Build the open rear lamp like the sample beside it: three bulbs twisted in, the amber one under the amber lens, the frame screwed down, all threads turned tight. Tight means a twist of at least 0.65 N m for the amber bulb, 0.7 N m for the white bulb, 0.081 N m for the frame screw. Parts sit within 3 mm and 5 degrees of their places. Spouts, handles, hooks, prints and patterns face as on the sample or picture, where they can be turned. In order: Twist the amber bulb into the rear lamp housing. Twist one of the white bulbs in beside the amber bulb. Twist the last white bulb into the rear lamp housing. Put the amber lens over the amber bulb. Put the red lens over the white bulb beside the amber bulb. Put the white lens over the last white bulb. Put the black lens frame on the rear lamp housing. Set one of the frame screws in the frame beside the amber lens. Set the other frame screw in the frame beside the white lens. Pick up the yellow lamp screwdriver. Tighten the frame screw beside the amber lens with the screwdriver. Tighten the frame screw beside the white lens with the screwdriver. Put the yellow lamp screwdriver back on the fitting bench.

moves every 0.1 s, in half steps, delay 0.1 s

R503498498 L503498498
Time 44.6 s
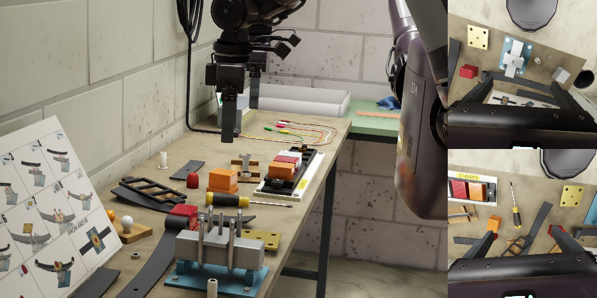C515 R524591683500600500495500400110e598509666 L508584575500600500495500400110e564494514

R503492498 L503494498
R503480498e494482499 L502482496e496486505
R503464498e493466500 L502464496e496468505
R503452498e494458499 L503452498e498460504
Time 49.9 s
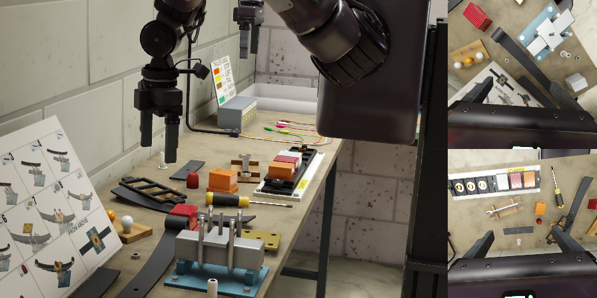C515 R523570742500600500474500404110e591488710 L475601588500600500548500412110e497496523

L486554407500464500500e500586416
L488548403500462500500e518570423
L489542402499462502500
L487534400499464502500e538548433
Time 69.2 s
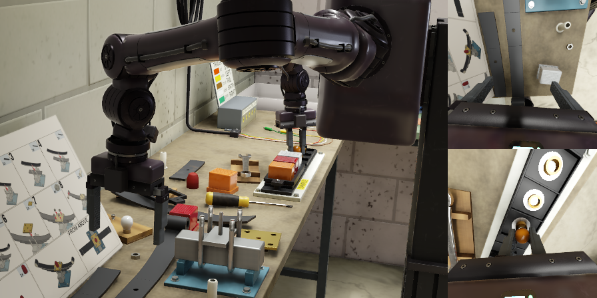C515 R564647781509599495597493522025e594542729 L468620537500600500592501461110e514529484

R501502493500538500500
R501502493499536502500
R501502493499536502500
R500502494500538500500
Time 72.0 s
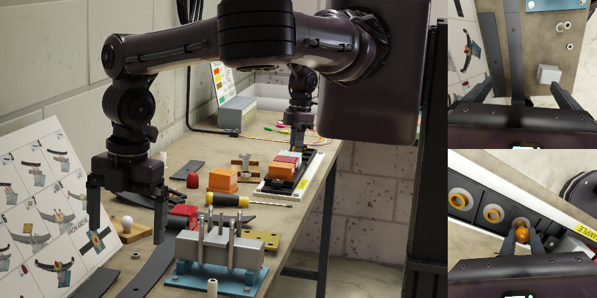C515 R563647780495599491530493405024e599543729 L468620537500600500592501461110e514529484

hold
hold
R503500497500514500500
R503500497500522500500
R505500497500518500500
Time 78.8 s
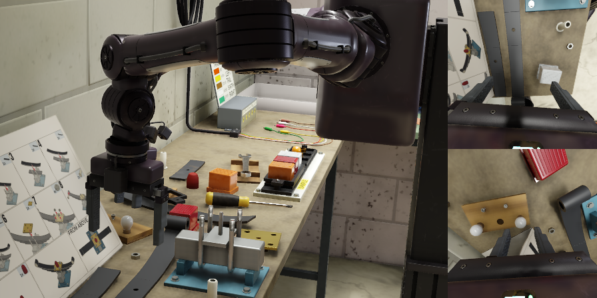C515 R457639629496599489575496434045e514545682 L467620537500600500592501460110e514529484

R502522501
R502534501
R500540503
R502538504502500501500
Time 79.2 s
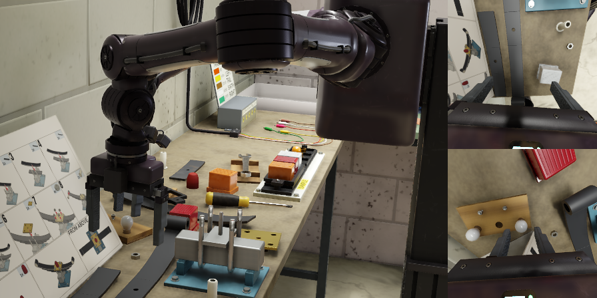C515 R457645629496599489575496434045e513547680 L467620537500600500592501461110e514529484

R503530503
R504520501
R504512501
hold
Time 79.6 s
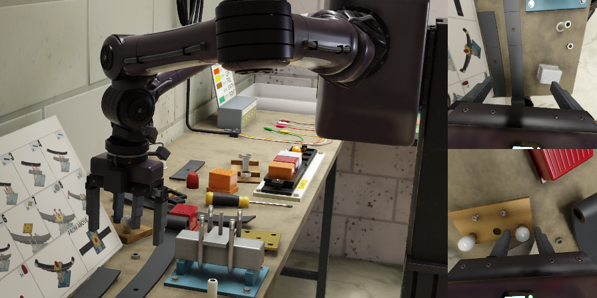C515 R457651629496599490575497434045e513551679 L467620537500600500592501460110e514529484

hold
R502498501500500500493
hold
hold
hold
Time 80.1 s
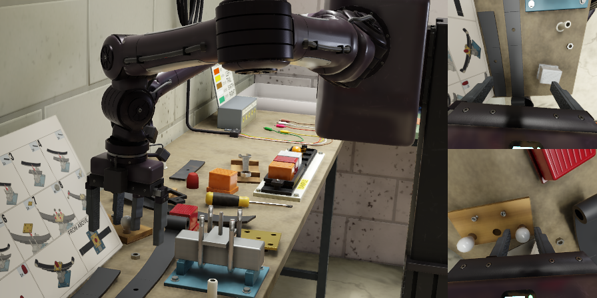C515 R457651629496599490575497434045e513552678 L467620537500600500592501461110e514529484

R504498501500500500493
hold
R502498501500500500493
R502498501
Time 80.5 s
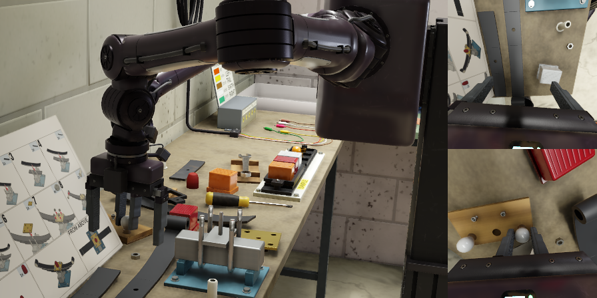C515 R457651629496599490575497434031e513552678 L467620537500600500592501461110e514529484

R504498501500500500493
hold
R503498503499500502493
R502498501499500502504
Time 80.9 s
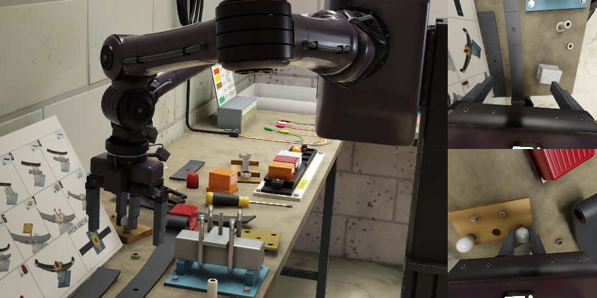C515 R457651629496599490575497434025e513552678 L467620537500600500592501460110e514529484

hold
hold
hold
hold
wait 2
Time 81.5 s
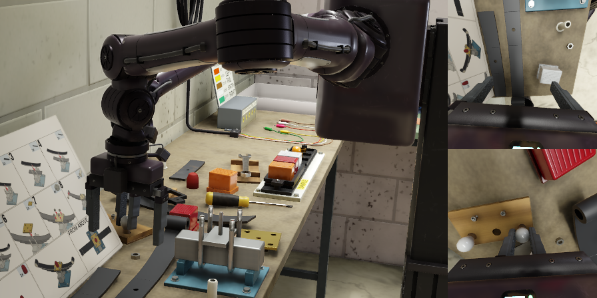C515 R457651629495599490575497434025e513552679 L467620537500600500592501461110e514529484

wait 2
R503494503e497492495
R503488503
R504476501
R505468504
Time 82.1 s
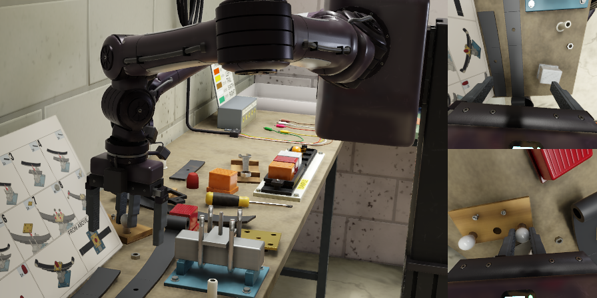C515 R457650629495599490575497434025e513550679 L467620537500600500592501461110e514529484

R508456509500498500500
R514448520501496498500
R526440535501492498500
R534436547500490500500
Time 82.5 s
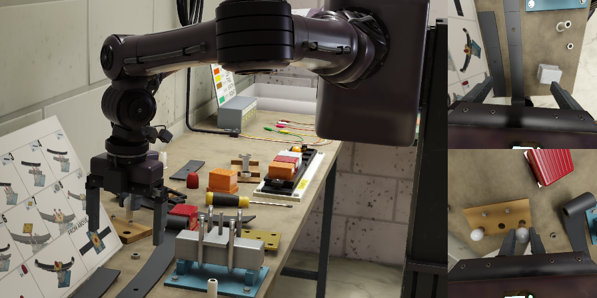C515 R459640632496599490577497436025e514545683 L467620537500600500592501461110e514529484

R542444562500490500500
R550460571498490499500e541470566
R555476578498488499500e548478564 Le492496506
R558488583501488498500e552486565
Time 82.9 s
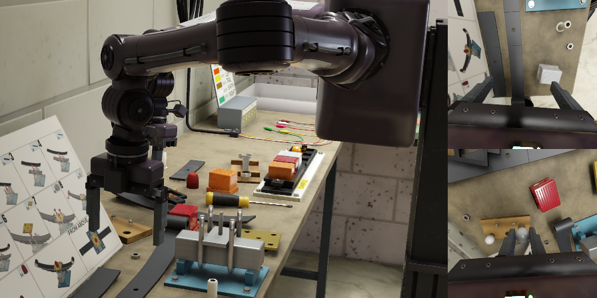C515 R468629646496599489582497442025e522538698 L467620537500600500592501461110e514530484

R558496586501488498500e556492561
R560500587500488500500e565494560
R560500587500488500500e567494554
R560500587500488500500
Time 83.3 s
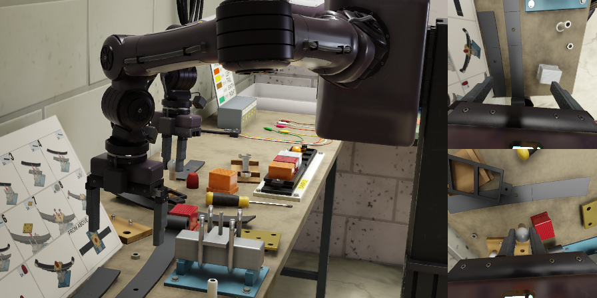C515 R481628665498599490587497450025e536535713 L467620537500600500592501461110e514529484

R560500587500488500500
R560500587501488498500
R558498586501488498500
R558498586500488500500
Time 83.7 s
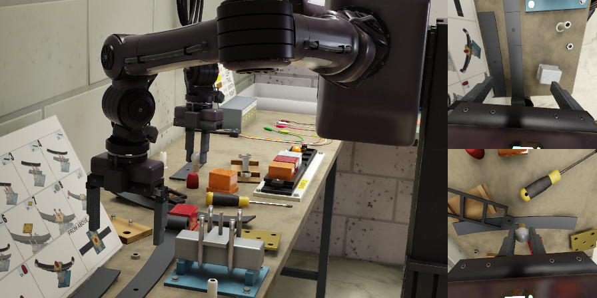C515 R493628684499599490591497459025e553535724 L468620537500600500592501461110e514529484

R558500586500488500500e577500523
R560500587501488498500e570500517
R560498584501488498500e568504513
R558500586502488501500
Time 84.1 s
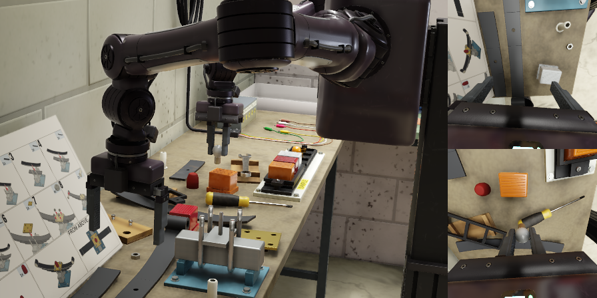C515 R506628703500599490594497467025e572536729 L468620537500600500592501461110e514529484

R558500586502488501500
R558498586500488500500
R558498586501488498500
R560498584501488498500
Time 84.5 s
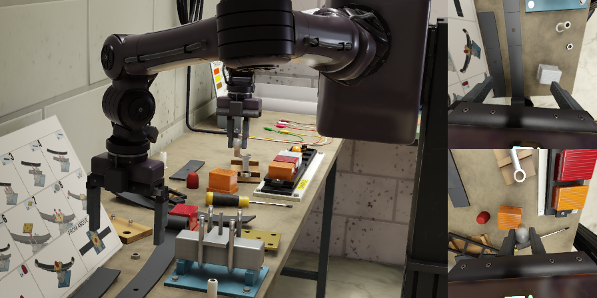C515 R519628723501599490597497476025e588538730 L468620537500600500592501460110e514529484

R560498584500488500500
R558500583500488500500
R557500585500488500500
R558498586500488500500
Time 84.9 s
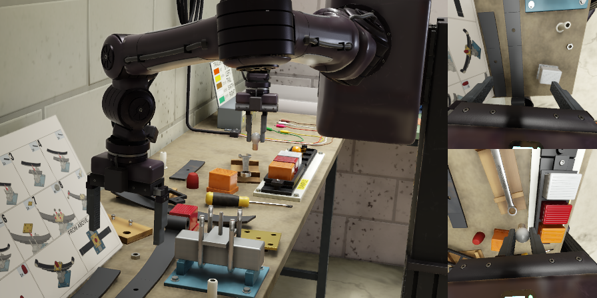C515 R532628742502599489599497485025e598540729 L468620537500600500592501460110e514529484

R557498585502488501500
R558498583503488500500
R560498584501488498500
R558498583501488498500
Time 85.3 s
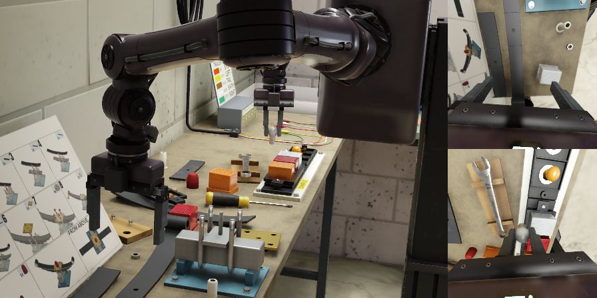C515 R545628761503599489600497494025e601541728 L468620537500600500592501460110e514529484

R557498582500488500500
R558500583502488501500
R555508580502488501500
R552518575501488498500
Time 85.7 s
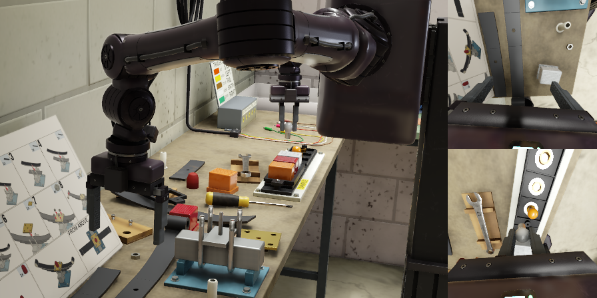C515 R558629780503599489600497503025e597540729 L468620537500600500592501460110e514529484

R545530564501490498500
R536536551501492498500e410528498
R524528533503494500500e433536496
R513514522502494501500e455532491
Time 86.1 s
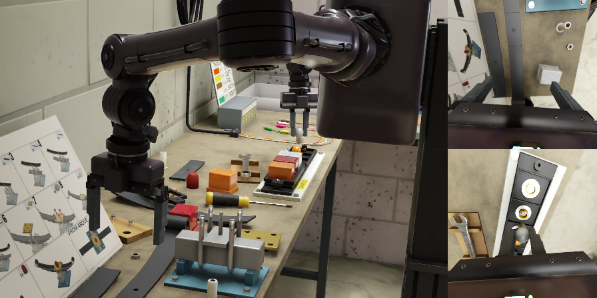C515 R566636793505599489599496510025e579544730 L467620537500600500592500461110e514529484

R510508506e480516493
Re493504499
hold
hold
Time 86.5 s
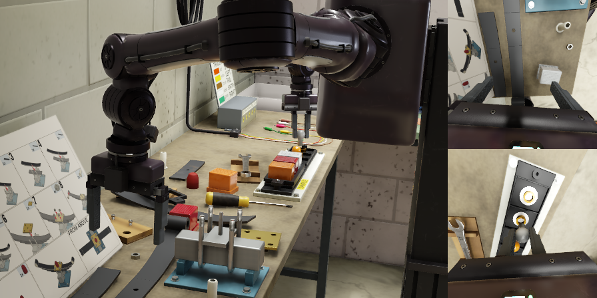C515 R568638795505599490599497512025e574548729 L468620537499600500592501461110e514529484

hold
hold
R501504496500500500490
R501510496
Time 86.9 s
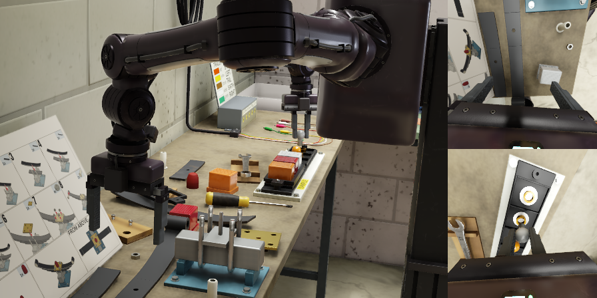C515 R568638795505599490599497512025e574548729 L467620537500600500592501460110e514529484

R501516496
R503520497
R503518497
R501514496
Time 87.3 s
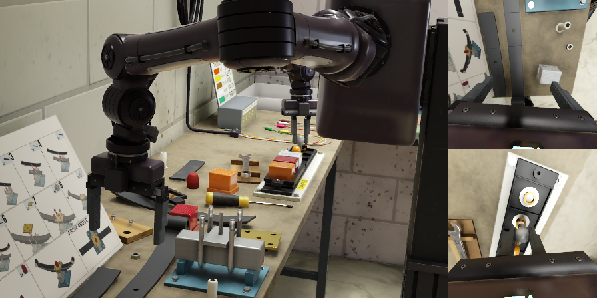C515 R568642795505599489599496512025e573550729 L468620537500600500592501460110e514529484

R501510496
R501504496
R503500497
hold
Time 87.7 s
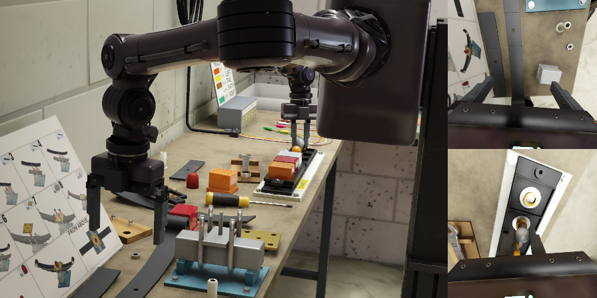C515 R568644795505599489599497512025e573552728 L468620537500600500592501461110e514529484

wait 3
R501496496
R501496493
hold
hold
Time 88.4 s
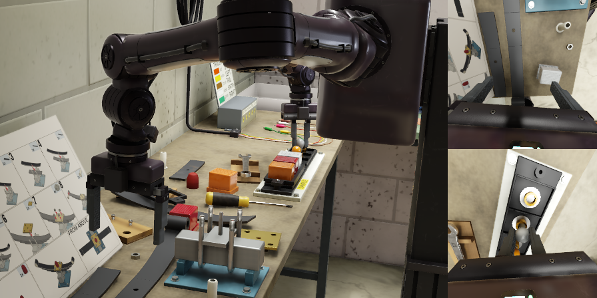C515 R568644795505599490599496512025e574551729 L468620537500600500592501461110e514529484

R502504494
R504510495
R504508495
R501504496500504500500
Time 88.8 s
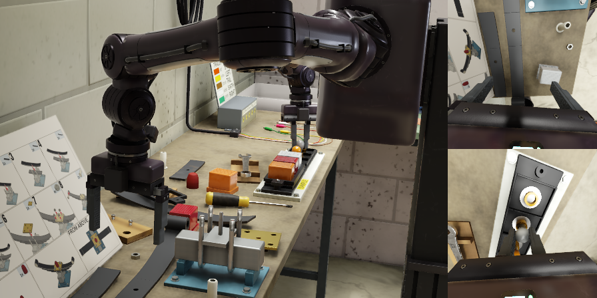C515 R568646795504599490599497512025e574552729 L468620537500600500592501460110e514529484

R502500494500516500500
R502500494502530501500
R502500494500538500500
R501500496500540500500
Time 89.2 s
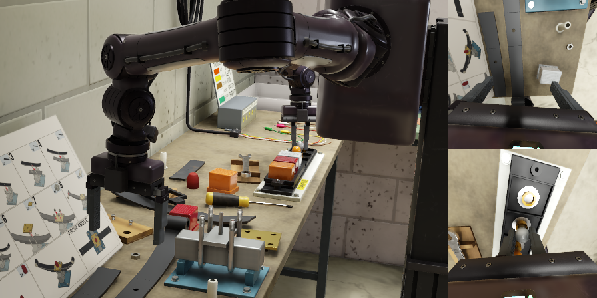C515 R568646795504599489600497500025e573553728 L468620537500600500592501461110e514529484

R502500494500538500500
R502500494500538500500
R502500494500540500500
R502500494500540500500
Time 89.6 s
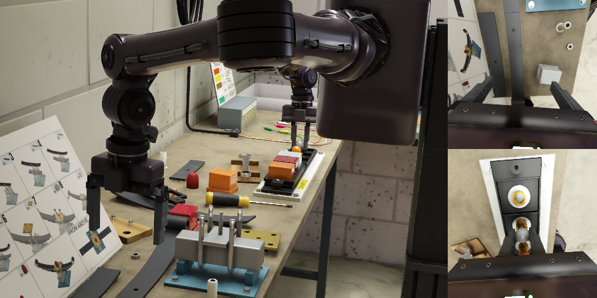C515 R567646795500599489596496472025e573555728 L468620537500600500592501461110e514529484

R502500494500538500500
R502500494500538500500e509498502
R501500496500540500500
R501500496500540500500
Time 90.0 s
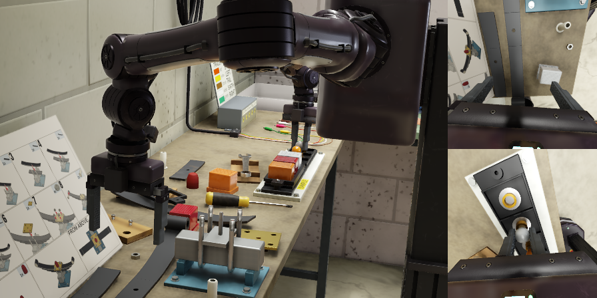C515 R567646795497599489583497445025e574555728 L468620537500600500592500460110e514529484

R501500496500538500500
R501500496500538500500e516492503
R501500496500538500500e526484506
R501500496500538500500
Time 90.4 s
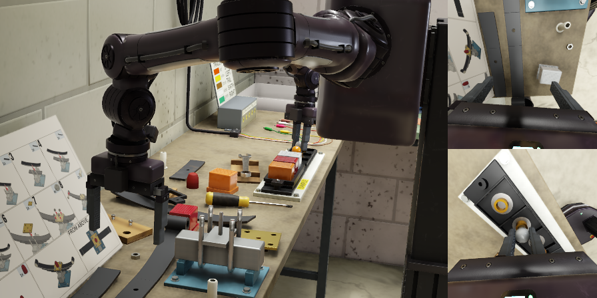C515 R567646795494599490567497425025e577554728 L468620537500600500592501460110e514529484

R501500496500538500500
R501500496500540500500
R501500496500540500500
R501500496500540500500
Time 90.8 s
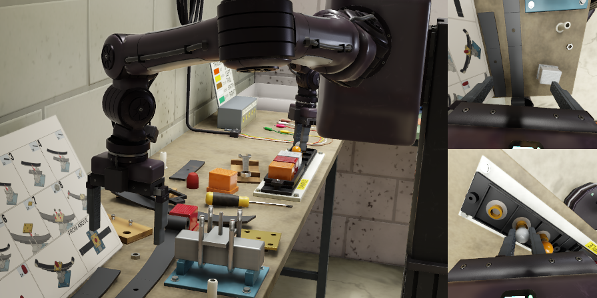C515 R567646795492599493539497408025e582552729 L468620537500600500592501460110e514529484

R501500496498540499500
R503500497498542499500
R503500497500542500500
R503500497500542500500
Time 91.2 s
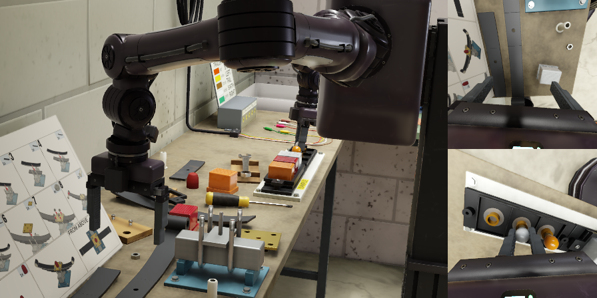C515 R567646795490599495512497401025e587551729 L468620537500600500592501460110e514529484

R503500497498544499500
R503500497498542499500
R504500495500530500500
hold
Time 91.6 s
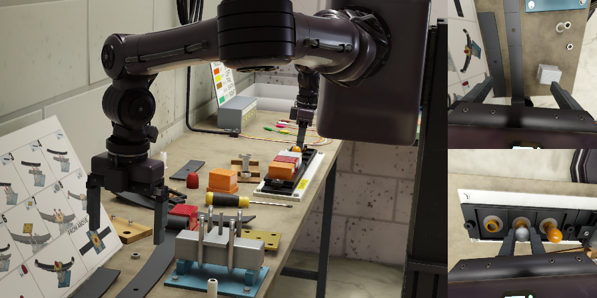C515 R567646796489599498486497401025e592549729 L468620537500600500592501461110e514529484

hold
hold
R504498495500504500517
R504498495500500500500
hold
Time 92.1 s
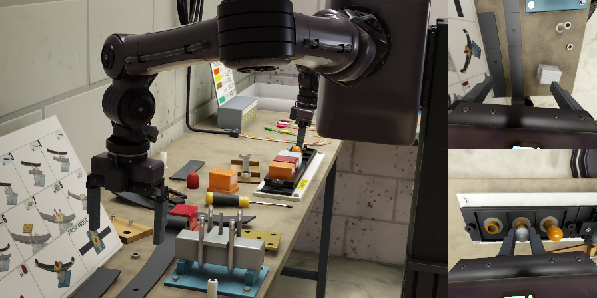C515 R567646796489599499483497402025e594548729 L468620537500600500592500461110e514529484

hold
hold
hold
hold
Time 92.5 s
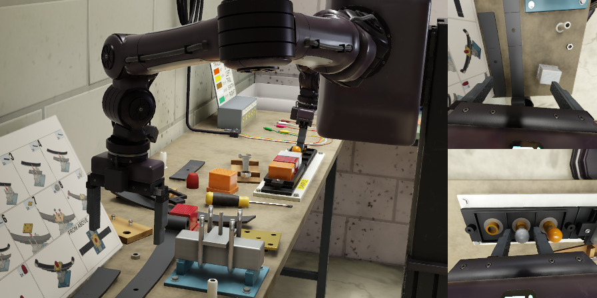C515 R567646795489599499482497402042e594548729 L468620537499600500592501460110e514529484

hold
hold
hold
R503488497
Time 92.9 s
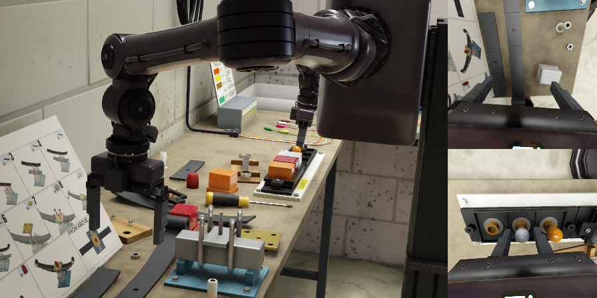C515 R567646795489599499482497402042e594548729 L468620537500600500592501460110e514529484

R501480496
R500468494
R495456488500498500503
R482450475500494500500
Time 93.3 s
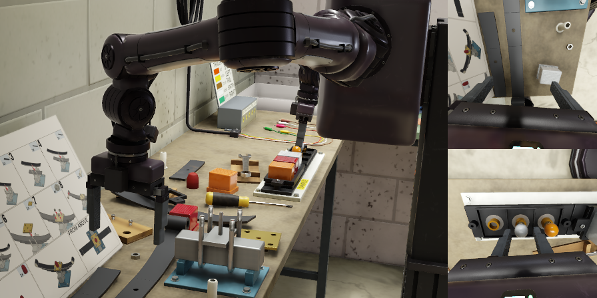C515 R567641795489599499482497402042e595546729 L468620537500600500592501461110e514529484

R470454459502490501500
R452464442502486501500
R440476428502482501500
R435488422502480501500
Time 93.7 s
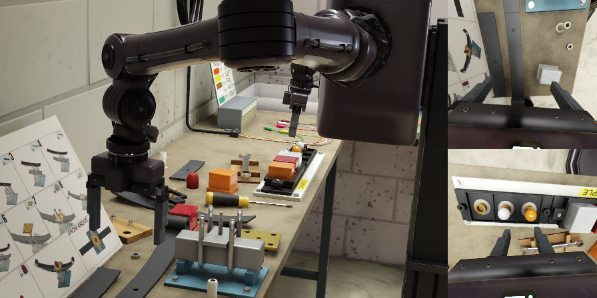C515 R558633785488599499491498400045e603538727 L468620537499600500592501461110e514529484

R434494420502480501500
R434496420502482501500
R434498420502482501500
R434498420502480501500
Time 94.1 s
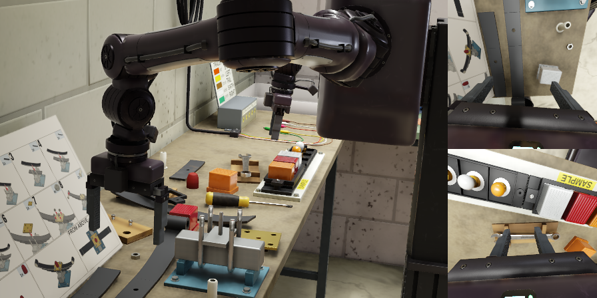C515 R543632768488599499506499400045e606536727 L468620537500600500592500460110e514529484

R433498418502480501500
R435498419502480501500
R434498420502480501500
R434498420502482501500
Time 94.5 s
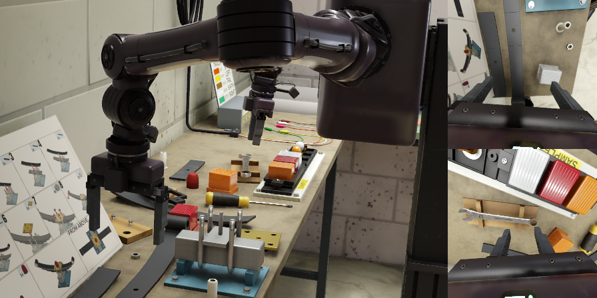C515 R528632751488599498521501402045e603538728 L468620537500600500592501460110e514529484

R434498420502482501500
R434498420502480501500
R434498420502480501500e442530506
R435500422502482501500e436524504
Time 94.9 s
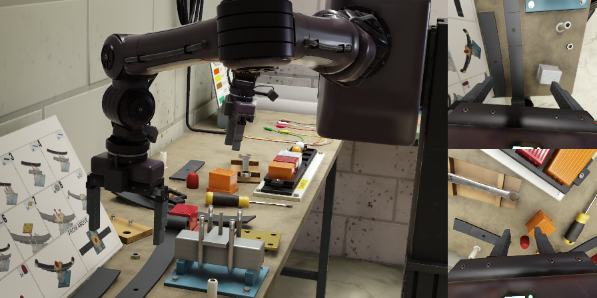C515 R513632733487599498535503406045e594544729 L468620537500600500592501460110e514529484

R435498422502482501500e435528500
R435498422502480501500
R435498422502480501500
R434498420502482501500
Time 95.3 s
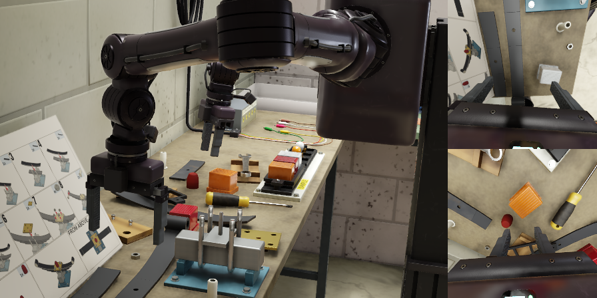C515 R497632716487599497549504413045e580550729 L467620537499600500592501460110e514529484

R434498420502482501500e415510483
R434498420502480501500e412488481
R434498420503480503500e411482475
R435498422503482503500e412484468
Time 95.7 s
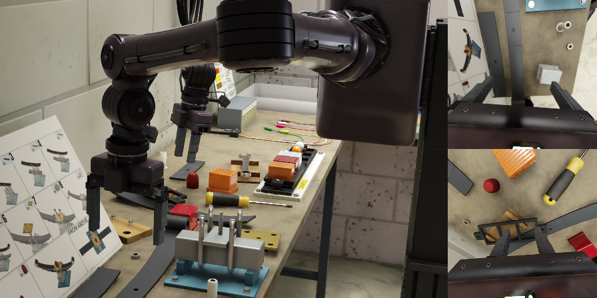C515 R482632698487599497561506421045e562553726 L467620537500600500592501461110e514529484

R437498423502482501500e413486461
R437498423502480501500e418496454
R435498422503480503500e417498446
R435498422503482503500
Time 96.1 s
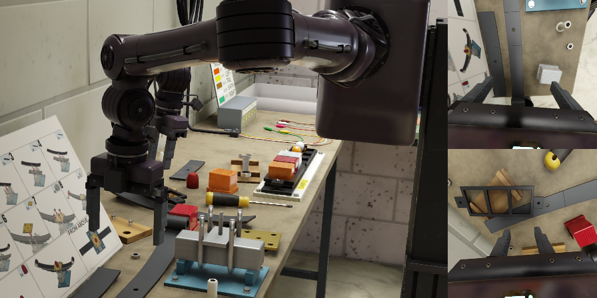C515 R467632681486599496572508431045e543550718 L467620537500600500592501461110e514529484

R434496423502482504500
R437500423502480501500
R435500425502480501500
R435504425503482503500
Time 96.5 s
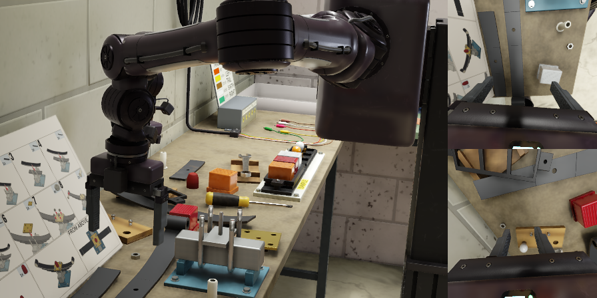C515 R452632664486599496581509442045e527550703 L467620537500600500592501461110e514529484

R440510428503482503500
R448518438502482504500
R459524450500486503500
R475522468502490501500
